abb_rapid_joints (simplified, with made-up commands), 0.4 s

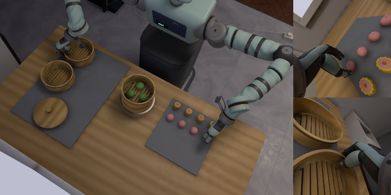R joints 124 97 -115 125 -147 89 -102, 517 -384 841, 0 0 -100, 71 -71 0, 0, tips 13 35 104, 18 45 105, 4 45 105. L joints 80 112 -71 113 104 -45 29, 529 416 856, 0 0 -100, -98 18 0, 46, tips 13 -10 105, 17 -69 105, 3 -69 105. Torso joints 110. Base. Camera 1006 289 1916, -41 -17 -89, -50 86 7
T_ROB_R: MoveAbsJ [124.4,97.4,-115.3,125.2,-146.6,88.8,-101.5], v10, fine, tool0;
T_ROB_R: g_MoveTo 0.0;
T_ROB_R: Set_thumb [12.8,35.0,104.1];
T_ROB_R: Set_index [18.0,44.8,105.4];
T_ROB_R: Set_middle [4.0,45.2,104.7];
T_ROB_L: MoveAbsJ [80.1,111.5,-71.3,113.3,104.4,-44.8,29.5], v10, fine, tool0;
T_ROB_L: g_MoveTo 45.9;
T_ROB_L: Set_thumb [12.7,-10.1,104.6];
T_ROB_L: Set_index [17.3,-68.5,105.3];
T_ROB_L: Set_middle [2.9,-68.8,105.1];
Set_torso [110.4];
Set_base [0.0,0.0,0.0];

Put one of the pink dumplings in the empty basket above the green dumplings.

T_ROB_R: MoveAbsJ [124.4,97.7,-115.3,125.2,-146.5,88.7,-101.8], v10, fine, tool0;
T_ROB_R: Set_thumb [20.5,72.9,77.2];
T_ROB_R: Set_index [15.1,16.8,87.4];
T_ROB_R: Set_middle [4.3,31.0,96.7];
T_ROB_L: MoveAbsJ [80.2,111.3,-71.1,113.6,103.9,-45.1,30.2], v10, fine, tool0;
T_ROB_L: g_MoveTo 46.0;
T_ROB_L: Set_thumb [12.8,-9.6,104.5];
T_ROB_L: Set_index [17.3,-67.9,105.3];
Set_base [0.2,-0.1,0.0];
